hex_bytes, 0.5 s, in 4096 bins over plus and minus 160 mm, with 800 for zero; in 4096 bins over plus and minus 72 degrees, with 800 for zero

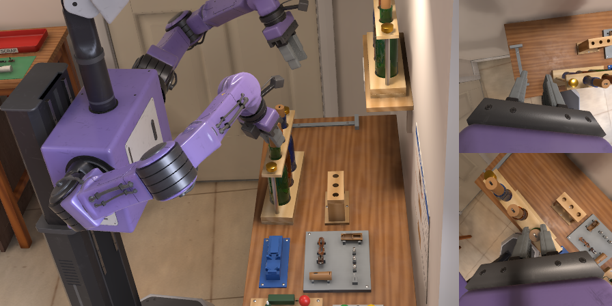R -35 1074 1478, 30 89 34, 76 0 -65, 21. L 46 1036 1767, 38 91 -18, -43 0 -90, 34. Base. Camera 1288, -8 60 80, 99 13 0

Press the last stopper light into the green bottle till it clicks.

8177FA7C0800800800FCC800800800800800800A33800800800
